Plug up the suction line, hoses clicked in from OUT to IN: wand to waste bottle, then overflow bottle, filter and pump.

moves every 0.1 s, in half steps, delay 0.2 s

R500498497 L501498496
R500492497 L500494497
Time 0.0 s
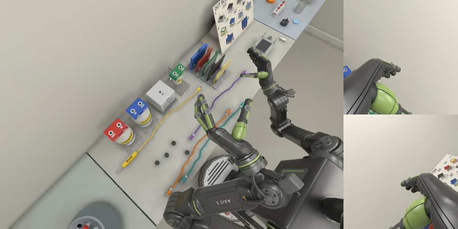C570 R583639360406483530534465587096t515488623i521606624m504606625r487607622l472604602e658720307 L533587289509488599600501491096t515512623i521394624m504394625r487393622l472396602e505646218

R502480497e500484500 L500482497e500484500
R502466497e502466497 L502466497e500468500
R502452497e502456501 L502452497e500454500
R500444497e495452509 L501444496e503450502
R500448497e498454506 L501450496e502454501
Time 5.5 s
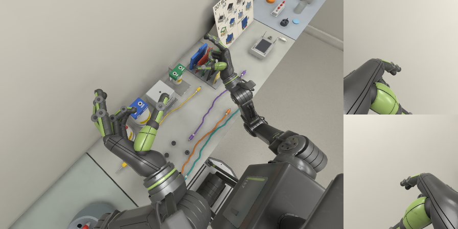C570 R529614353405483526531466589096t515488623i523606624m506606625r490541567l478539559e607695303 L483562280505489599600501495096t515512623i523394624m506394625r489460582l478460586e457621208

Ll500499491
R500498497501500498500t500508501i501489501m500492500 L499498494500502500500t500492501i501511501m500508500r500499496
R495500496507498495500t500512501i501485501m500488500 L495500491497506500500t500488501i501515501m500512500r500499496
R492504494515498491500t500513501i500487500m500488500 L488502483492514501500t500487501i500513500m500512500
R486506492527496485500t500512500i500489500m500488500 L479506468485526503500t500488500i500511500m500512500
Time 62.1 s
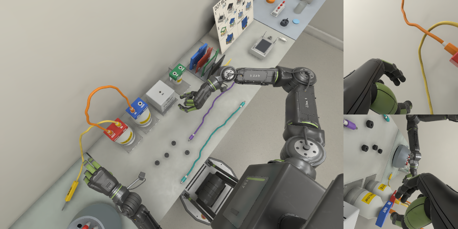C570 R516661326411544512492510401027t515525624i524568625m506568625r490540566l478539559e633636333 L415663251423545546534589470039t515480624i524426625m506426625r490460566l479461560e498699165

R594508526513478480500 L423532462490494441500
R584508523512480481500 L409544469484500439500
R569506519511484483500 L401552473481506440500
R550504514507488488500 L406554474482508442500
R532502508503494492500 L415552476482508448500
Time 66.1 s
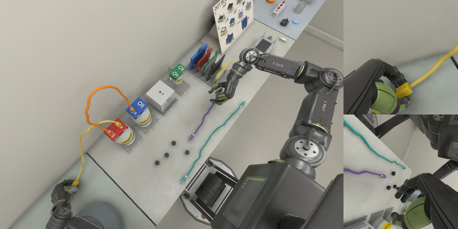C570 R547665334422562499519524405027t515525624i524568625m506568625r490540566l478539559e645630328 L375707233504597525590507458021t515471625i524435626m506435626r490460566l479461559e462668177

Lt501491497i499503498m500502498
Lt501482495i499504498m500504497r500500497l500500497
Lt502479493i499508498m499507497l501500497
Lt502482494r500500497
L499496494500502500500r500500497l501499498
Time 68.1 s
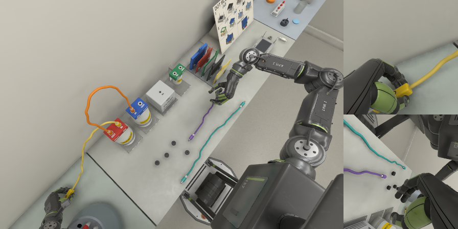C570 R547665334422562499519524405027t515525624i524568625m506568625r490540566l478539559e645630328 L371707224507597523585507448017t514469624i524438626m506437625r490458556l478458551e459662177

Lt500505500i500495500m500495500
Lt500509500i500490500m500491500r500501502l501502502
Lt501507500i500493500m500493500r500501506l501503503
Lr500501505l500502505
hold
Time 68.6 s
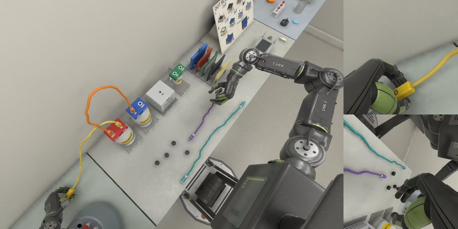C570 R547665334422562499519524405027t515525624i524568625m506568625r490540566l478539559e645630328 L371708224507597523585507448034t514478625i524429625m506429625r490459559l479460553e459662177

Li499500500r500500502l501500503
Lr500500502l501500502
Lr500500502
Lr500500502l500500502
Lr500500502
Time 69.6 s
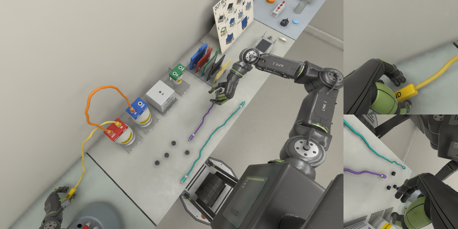C570 R547665334422562499519524405027t515525624i524568625m506568625r490540566l478539559e645630328 L371708224507597523585507448037t515479625i523428625m506428625r490460566l479461559e459662177

L501474498
L501462498
L501454498
L503452500
L503466500
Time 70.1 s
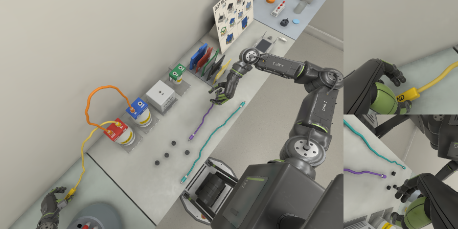C570 R547665334422562499519524405027t515525624i524568625m506568625r490540566l478539559e645630328 L370700223506597523585507448037t515479625i523428625m506428625r490460566l479461559e459661175

hold
hold
hold
hold
L507492495t500495500i500504500m500504500
L515484491t500494499i500503499m500503499
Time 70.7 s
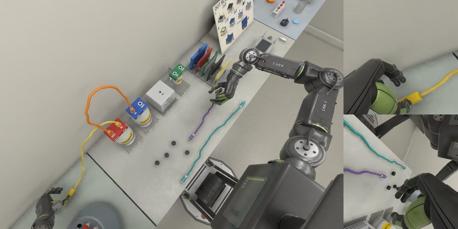C570 R547665334422562499519524405027t515525624i524568625m506568625r490540566l478539559e645630328 L371696224507597523585507448037t515479625i523428625m506428625r490460566l479461559e458660175

R501498498 L528472481t500496500i500504500m500504500
L541462474t500495499m500503499
L553448465t500501500i500499500m500499500
L562438460t500494499i500503499m500503499r500500499
L560434463502500504500t500502501i501500500m500500501r500500501
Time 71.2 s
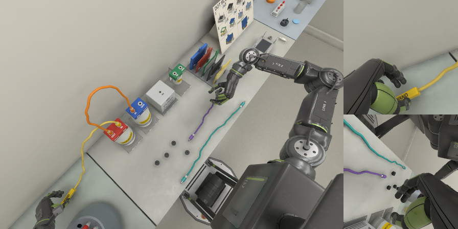C570 R547665334422562499519524405027t515525624i524568625m506568625r490540566l478539559e645630328 L377690219506597523585507448026t515473624i523432625m506432625r490460566l479461559e462665163

L552436472501500511500
L536442490500502526500i500499501r500500501
L517446508499504540500t500501500
L496454528499504553500
L481460544499504566500
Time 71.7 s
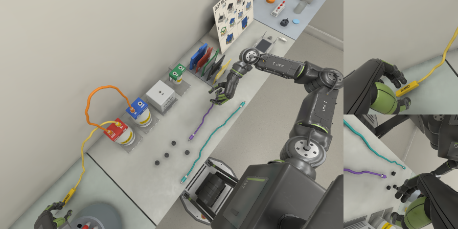C570 R547665334422562499519524405027t515525624i524568625m506568625r490540566l478539559e645630328 L390673213492597523583520447027t515474625i524432626m506432626r490460566l479461559e468667149

L473466550500506574500
L474468553500508574500
L484474549498514570500
L501480544495522565500
L527488537488534557500
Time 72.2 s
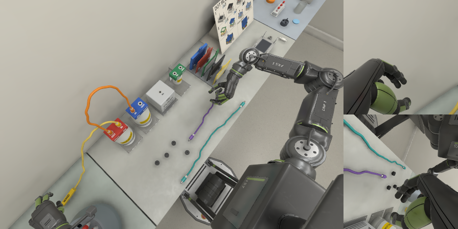C570 R547665334422562499519524405027t515525624i524568625m506568625r490540566l478539559e645630328 L382662225437574525552564443027t515474624i524432626m506432626r490460566l479461559e474676152

L549496531483542548500
L562502521481546534500
L570504514480544522500
L573506511480542520500
L575506511480542520500e481372460
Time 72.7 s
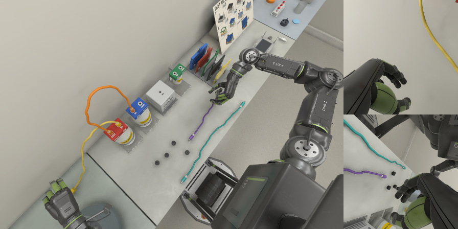C570 R547665334422562499519524405027t515525624i524568625m506568625r490540566l478539559e645630328 L392660235422546543499567426027t515474624i524432626m506432626r490460566l479461559e472659134

L575506508478542518500e490400474
L584506510477544520500
L596506514475548521500
L603504518474552523500
L605506522473552525500
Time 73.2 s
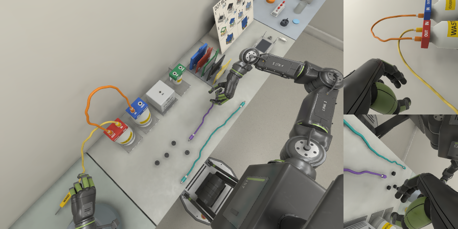C570 R547666334422562499519524405027t515525624i524568625m506568625r490540566l478539559e645630328 L414661240435542563456546423027t515474624i524432626m506432626r490460566l479461559e470636127

L604504523472552526500
L604502523475552526500
L603502525475552526500
L603502525475552526500
L601502526475552526500
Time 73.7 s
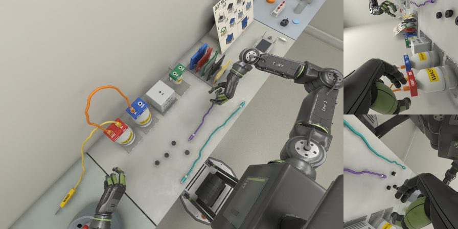C570 R547665334422562499519524405027t515525624i524568625m506568625r490540566l478539559e644630328 L444663247459547578416513448027t515474624i524432626m506432626r490460566l479461559e468633129

L600502525475550526500
L590502522476546524500
L575500518481538521500
L556498513486528514500
L537498508491518508500
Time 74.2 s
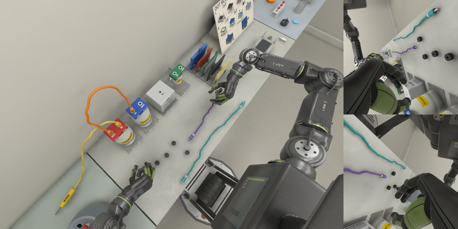C570 R547665334422562499519524405027t515525624i524568625m506568625r490540566l478539559e645630328 L471665254483559579402483491027t515474624i524432626m506432626r490460566l479461559e459633143

L520498503495510503500
hold
hold
hold
B500498500
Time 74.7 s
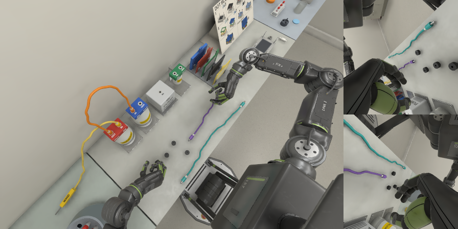C570 R547665334422562499519524405027t515525624i524568625m506568625r490540566l478539559e645630328 L478665256488563577403477504027t515474624i524432626m506432626r490460566l479461559e457633148

B499490500
L503498500 B497479500
R506500502500500500500 B495469500
R511502506 B494460500
B493452500
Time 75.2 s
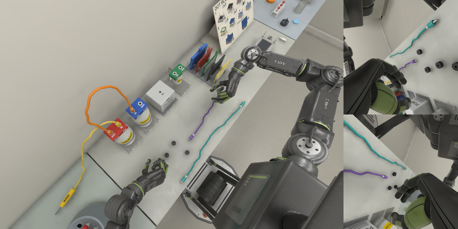C570 R552665338422563500520524405027t515525624i524568625m506568625r490540566l478539559e651630333 L484666260489563577403478504027t515474624i524432626m506432626r490460566l479461559e463633154

B492446500
B491442499
B491441499
B491442500
B492444500
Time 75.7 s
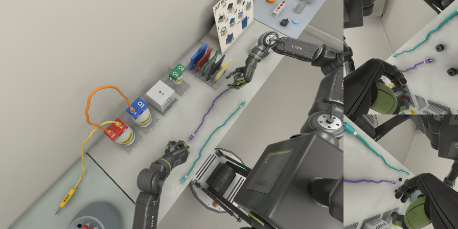C570 R576666359422562500519524405027t515525624i524568625m506568625r490540566l478539559e673630352 L507665281489563577403477504027t515474624i524432626m506432626r490460566l479461559e486633173

B493448500
B494455500
B494463500
B495473500
B497483500
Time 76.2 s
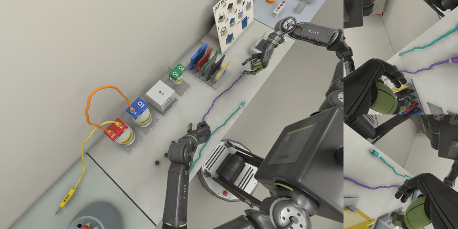C570 R596666377422562499519523405027t515525624i524568625m506568625r490540566l478539559e693630370 L528665299488563577403477504027t515474624i524432626m506432626r490460566l479461559e506633190

hold
hold
hold
hold
hold
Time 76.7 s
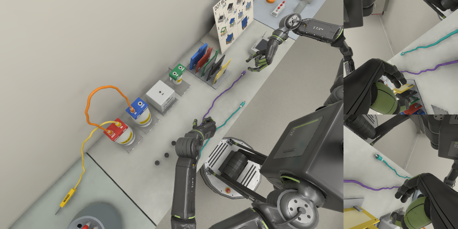C570 R599665378422562500520524405027t515525624i524568625m506568625r490540566l478539559e697630373 L530665300489563577403477504027t515474624i524432626m506432626r490460566l479461559e509633193

hold
hold
hold
hold
R493504492498504503500 L498502496496502502500
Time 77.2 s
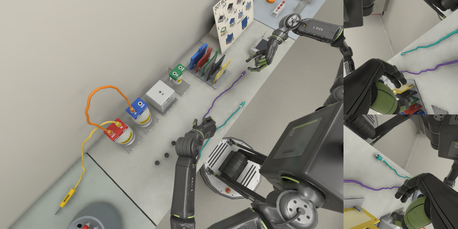C570 R599666379422562500519524405027t515525624i524568625m506568625r490540566l478539559e697630373 L531665301489563577403477504027t515474624i524432626m506432626r490460566l479461559e509633194

R484512485491510508500 L498508496489506501500
R470524474485518516500 L497518495479510504500
R456536463479526524500 L495528493468514508500
R440548450470536532500 L491540493457520509500
R429556444464544536500 L489550491449524510500
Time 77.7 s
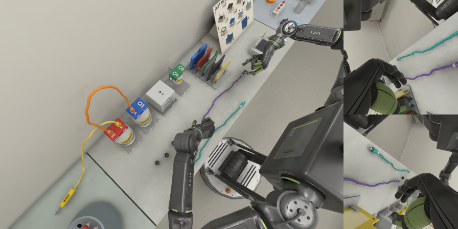C570 R592671374416553504505514401027t515525624i524568625m506568625r490540566l478539559e698631372 L530670300491573567404475515027t515474624i524432626m506432626r490460566l479461559e507632200

R436556455471548528500 L487554490444526512500
R454548471480546512500 L489552491444526512500
R479534488492536494500 L492548491451524510500
R498520506502526481500 L495542491460520509500
R504508514506522479500 L496536492467516510500
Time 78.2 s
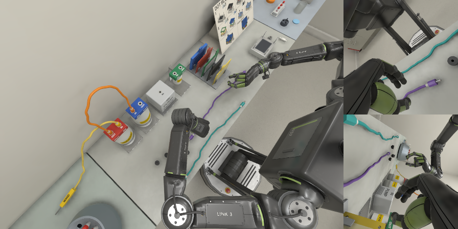C570 R578684367414543528465491407027t515525624i524568625m506568625r490540566l478539559e697636372 L527685296495596527414482548027t515474624i524432626m506432626r490460566l479461559e504632225

R509502515506516479500 L497528495477512507500
R512498517507510478500 L498522496486506504500
R514498518507508478500 L500518497490504503500
R514498518509508479500 L498516496492504501500
R514500518509508479500e495488506 L498516496492504501500
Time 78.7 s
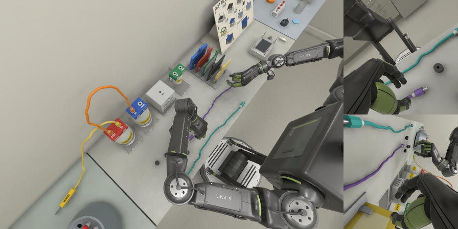C570 R581686372428556542453505412027t515525624i524568625m506568625r490540566l478539559e696632373 L526693295491599507420489559027t515474624i524432626m506432626r490460566l479461559e505633237

R514500518507508478500 L498518496490504503500
R519498528510512467500 L500522497492504504500
R530500546518518448500 L501530496493504502500
R538498558523516439500 L501530496494504501500
R541498555520506439500 L500522497
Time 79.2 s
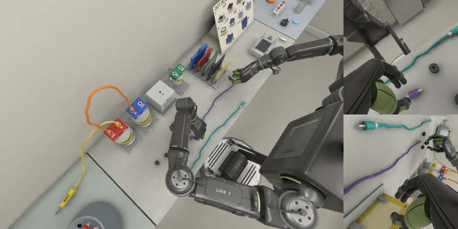C570 R587687380452569554449529419027t515525624i524568625m506568625r490540566l478539559e693630375 L525699294489599499423492563027t515474624i524432626m506432626r490460566l479461559e506636242

R541502545511488445500e453486524 L500510497
R541504535500470449500e458486521 L500502497
R541504525490456454500e462490516 Le500502500
R541506519479444458500
R538506517475438460500
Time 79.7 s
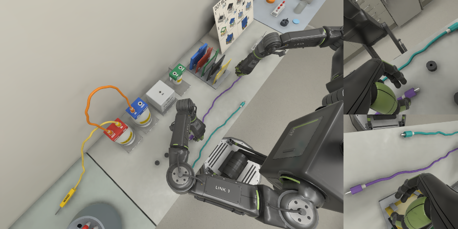C570 R600689393480581555485553417027t515525624i524568625m506568625r490540566l478539559e682627380 L525703294489599498423493564027t515474624i524432626m506432626r490460566l479461559e507638243

R536508516474436462500 L501498498
R534510514474436462500e440494514 Le500498503
R534510514474438462500e436492513
R531514512478444467500
R525526510481454472500
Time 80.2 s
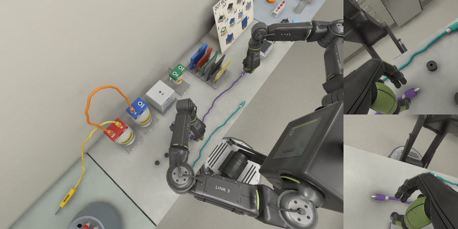C570 R610692397489596525551527418027t515525624i524568625m506568625r490540566l478539559e669625384 L525703294489599498423493564027t515474624i524432626m506432626r490460566l479461559e507637243

R518532506486466479500
R513534503491478485500
R507528501496488492500
R504520498
R501512496500500500500
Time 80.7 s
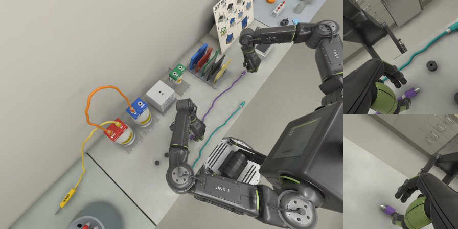C570 R615701399500599511575507435027t515525624i524568625m506568625r490540566l478539559e659629385 L525703294489599498423493564027t515474624i524432626m506432626r490460566l479461559e507637243

hold
L500498497
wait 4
R500496497
hold
hold
hold
R497504495502500501500 L501506498
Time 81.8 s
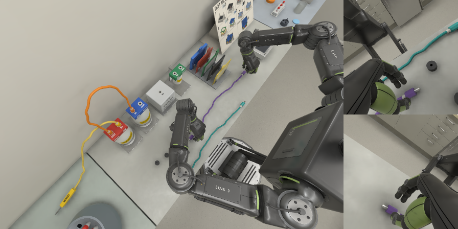C570 R615703398500599511575507435027t515525624i524568625m506568625r490540566l478539559e659629385 L525703294489599498423493564027t515474624i524432626m506432626r490460566l479461559e507637243

R493514492503498505500 L504514498
R493522492505498507500 L506524499
R496528492 L506528499
R498524493502500501500 L503526500
R498518496502500501500 L500520497
R500518497 L500518497
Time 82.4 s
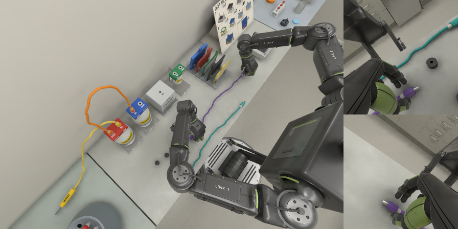C570 R613708397497599514576511436027t515525624i524568625m506568625r490540566l478539559e659632385 L526709294489599497423493564027t515474624i524432626m506432626r490460566l479461559e508641244

R501518498 L501518496
R501510498 L500510497
L498506499
Rm500501501 Lm500498501
hold
